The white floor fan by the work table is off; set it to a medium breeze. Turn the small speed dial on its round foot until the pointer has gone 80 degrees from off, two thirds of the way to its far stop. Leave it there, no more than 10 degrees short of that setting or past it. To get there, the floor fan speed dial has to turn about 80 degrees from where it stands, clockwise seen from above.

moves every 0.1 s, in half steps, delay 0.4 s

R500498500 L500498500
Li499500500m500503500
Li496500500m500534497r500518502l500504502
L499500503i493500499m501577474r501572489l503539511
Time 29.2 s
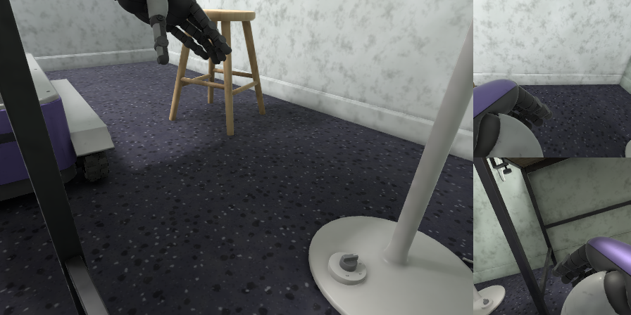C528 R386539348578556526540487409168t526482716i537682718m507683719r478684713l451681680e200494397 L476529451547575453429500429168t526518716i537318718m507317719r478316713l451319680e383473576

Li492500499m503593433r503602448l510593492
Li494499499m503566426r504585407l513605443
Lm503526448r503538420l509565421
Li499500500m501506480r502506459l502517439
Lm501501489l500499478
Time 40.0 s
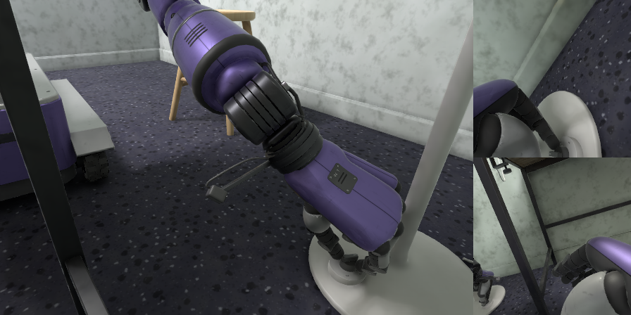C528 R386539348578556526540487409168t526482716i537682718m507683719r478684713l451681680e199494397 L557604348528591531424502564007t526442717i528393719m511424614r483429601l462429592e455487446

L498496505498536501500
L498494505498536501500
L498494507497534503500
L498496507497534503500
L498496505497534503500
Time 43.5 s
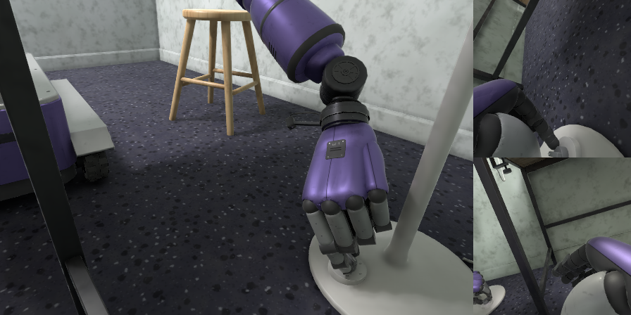C528 R386539348578556526540487409168t526482716i537682718m507683719r478684713l451681680e199494397 L558604349535591476551503586008t525441717i527392719m512422610r483426598l461427589e489469468

L495490504t500499500i500501500
Lt500501500i500499500
L496490501t501503500i500498500
L499490503t501503499i500497499
L499490503t501508500i500493500m500501503r500501503l500501503
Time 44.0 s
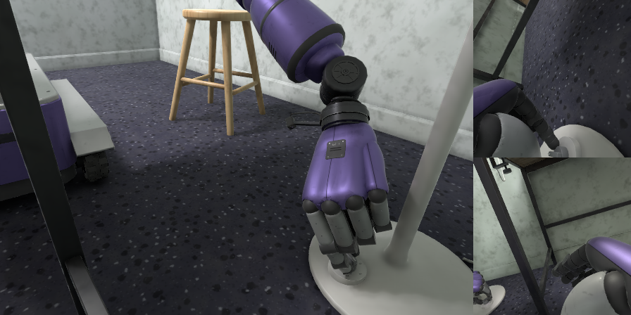C528 R386539348578556526540487409168t526482716i537682718m507683719r478684713l451681680e199494397 L557603350535591476551503586008t525441718i527391720m512422610r483426598l461427589e489469469

L496486501t500516500i499486500m500502508r500501506l501503506
L494482502t500522500i499480500m500501507r500502506l502505507
L496466506t501524500i500477500m499501512r500503511l501502508
L492448509i500486500m499500511
L487426511m499500510r500501508l501500506
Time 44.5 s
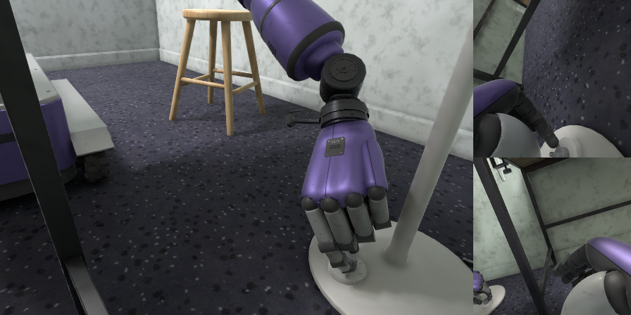C528 R386539348578556526540487409168t526482716i537682718m507683719r478684713l451681680e199494397 L557602350535591477551502586018t525448717i527385720m512423612r483426600l461428591e490468471

L481416513l501500503
L480412515r500500503l501500503
L480416515m500500501l500500502e530458538
L485434511
L492456507
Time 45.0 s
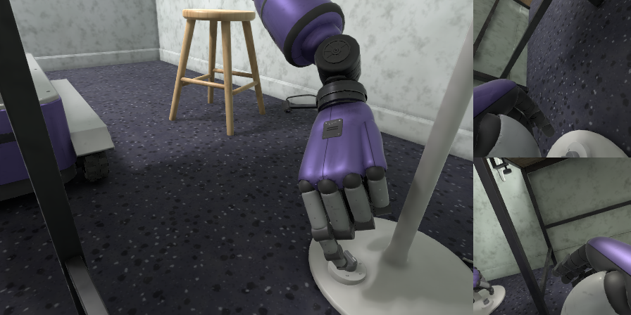C528 R386539348578556526540487409168t526482716i537682718m507683719r478684713l451681680e199494397 L554590352536590477550502586056t526475718i526362720m511424628r483430614l462431602e498461488

L496482506
hold
hold
L500496500
hold
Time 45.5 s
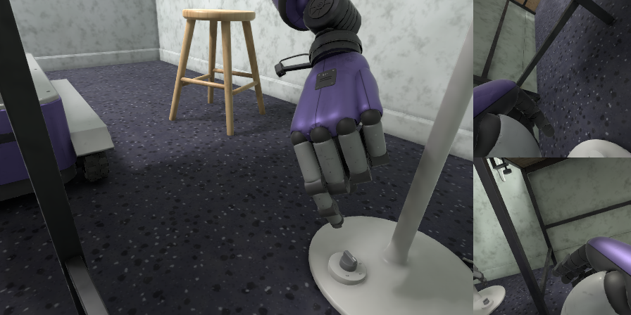C528 R386539348578556526540487409168t526482716i537682718m507683719r478684713l451681680e199494397 L550573355536590477551502586056t526476718i526362720m510424630r483430616l462431604e504452499

hold
hold
hold
hold
hold
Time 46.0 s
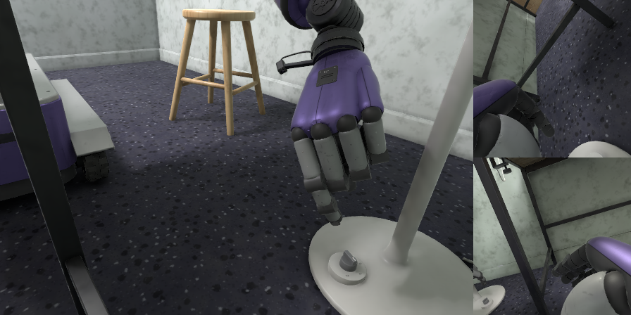C528 R386539348578556526540487409168t526482716i537682718m507683719r478684713l451681680e199494397 L550573355535591476551503586056t526476718i526362720m510424630r483430616l462431604e504452498

hold
hold
hold
hold
hold
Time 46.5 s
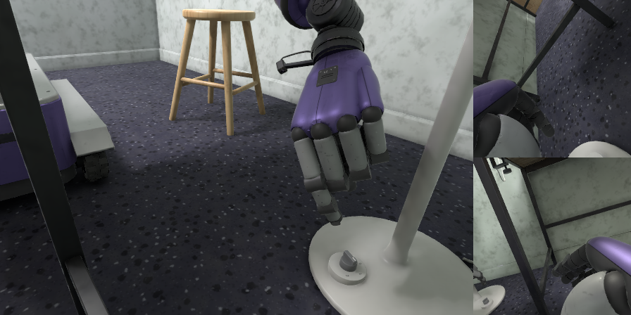C528 R386539348578556526540487409168t526482716i537682718m507683719r478684713l451681680e200494397 L550573355535591477551503586056t526476718i526362720m510424630r483430616l462431604e504452498

hold
hold
hold
hold
hold
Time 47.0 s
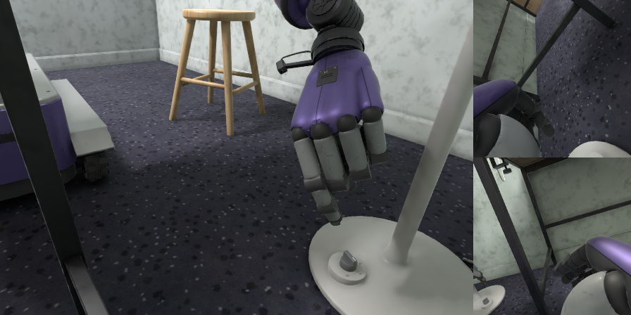C528 R386539348578556526540487409168t526482716i537682718m507683719r478684713l451681680e200494397 L550573355535591477551503586056t526476718i526362720m510424630r483430616l462431604e504452498

hold
hold
hold
hold
hold
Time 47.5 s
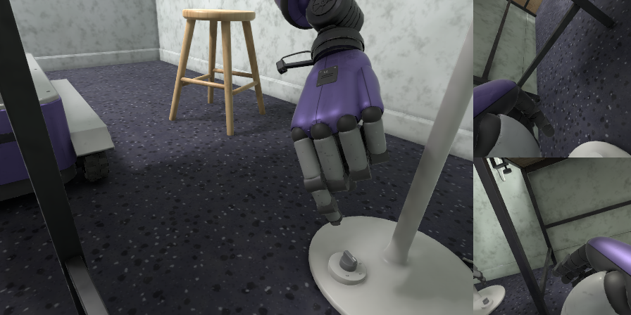C528 R386539348578556526540487409168t526482716i537682718m507683719r478684713l451681680e199494397 L550573355535591477551503586056t526476718i526362720m510424630r483430616l462431604e504452498

hold
hold
hold
hold
hold
